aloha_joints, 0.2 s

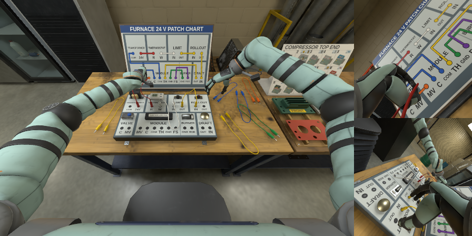R joints 73 56 -56 78 139 -87 -33, 541 -181 193, 0 0 -100, 0 100 0, 55, tips 13 6 104, 20 73 105, 5 73 105. L joints 67 38 -62 62 22 -43 83, 744 190 128, 50 0 -87, -87 1 -50, 0, tips 15 -31 91, 16 -43 92, 6 -38 52. Torso joints 273. Base. Head 0 49. Camera 120 0 571, 58 0 -81, 0 -100 0
[1.173, 0.657, -1.076, 1.088, 0.385, -0.756, 1.442, 0.00, 0.015, -0.031, 0.091, 0.016, -0.043, 0.092, 0.006, -0.038, 0.052, 1.266, 0.984, -0.984, 1.361, 2.433, -1.520, -0.578, 0.68, 0.013, 0.006, 0.104, 0.020, 0.073, 0.105, 0.005, 0.073, 0.105, 0.273, 0.000, 0.000, 0.000, 0.000, 0.851]

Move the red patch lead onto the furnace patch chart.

[1.171, 0.657, -1.075, 1.089, 0.383, -0.755, 1.443, 0.00, 0.014, -0.027, 0.091, 0.015, -0.050, 0.091, 0.006, -0.038, 0.054, 1.266, 0.983, -0.984, 1.361, 2.433, -1.520, -0.578, 0.68, 0.013, 0.005, 0.104, 0.020, 0.072, 0.105, 0.005, 0.073, 0.105, 0.273, 0.000, 0.000, 0.000, 0.001, 0.849]
